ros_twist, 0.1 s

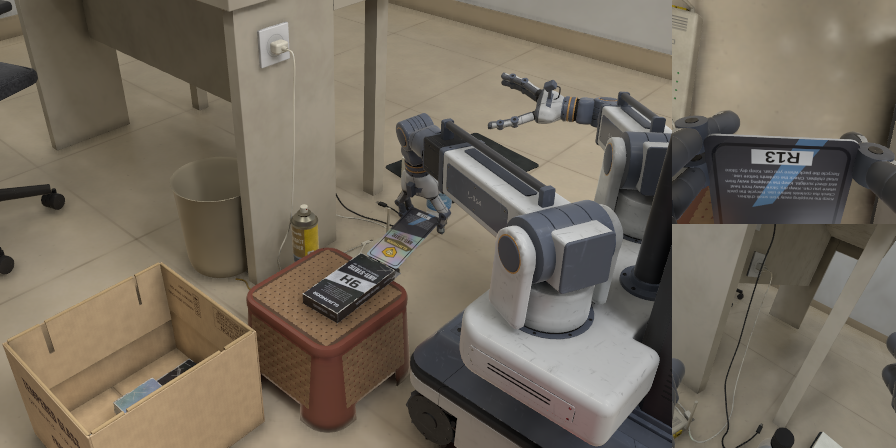R 528 -406 430, 93 38 -5, 36 -83 43, 126, tips 0 -75 146, 12 74 147, -12 74 147. L 484 -71 261, -1 -19 -98, -100 -6 2, 64, tips 0 44 145, 12 -36 146, -12 -37 146. Camera -342 1031 1172, 59 -58 -56, -71 -70 -1

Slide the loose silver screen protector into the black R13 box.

right_twist: {linear: {x: 0.000, y: 0.000, z: 0.000}, angular: {x: 0.00, y: 0.00, z: 0.00}}
right_gripper: {position: 0.126}
right_thumb: {thumb_x: 0.000, thumb_y: 0.000, thumb_z: 0.000}
right_index: {index_x: 0.000, index_y: 0.000, index_z: 0.000}
right_middle: {middle_x: 0.000, middle_y: 0.000, middle_z: 0.000}
left_twist: {linear: {x: -0.007, y: 0.063, z: -0.022}, angular: {x: 0.00, y: 0.00, z: 0.00}}
left_gripper: {position: 0.049}
left_thumb: {thumb_x: 0.000, thumb_y: 0.000, thumb_z: 0.000}
left_index: {index_x: 0.000, index_y: 0.000, index_z: 0.000}
left_middle: {middle_x: 0.000, middle_y: 0.000, middle_z: 0.000}
